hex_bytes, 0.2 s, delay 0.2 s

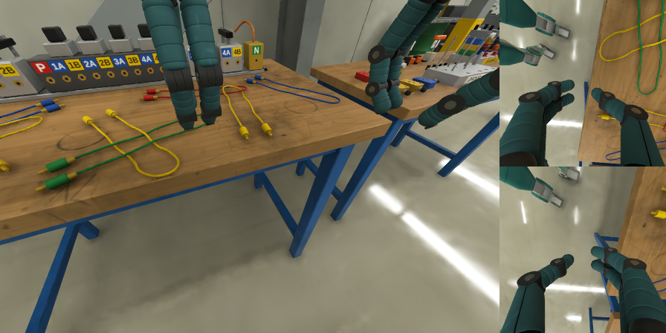R 173 82 186, 0 100 -1, -49 1 87, 25, tips 0 -22 146, 12 20 147, -12 20 147. L -63 83 188, -1 100 0, -43 0 90, 25, tips 0 22 145, 12 -20 147, -12 -20 147. Base. Head 0 43. Camera 204, 0 68 73, 100 0 0

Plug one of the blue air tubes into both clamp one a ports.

800800800800800800CBB800800800800800800800800800800800800800800800CCE80080080080080080080080080099897E887800800
